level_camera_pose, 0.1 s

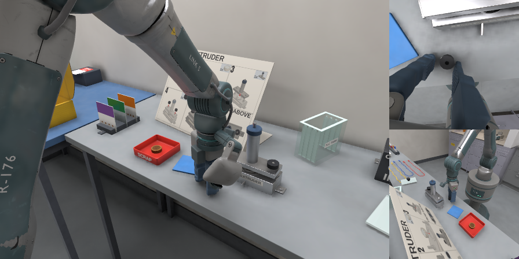R 26 457 530, 0 100 0, 48 0 -87, 41. Camera 473, -2 47 88, 100 4 0
R506614382500600500548500413041

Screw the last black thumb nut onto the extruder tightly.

R506615383500600500548500413041
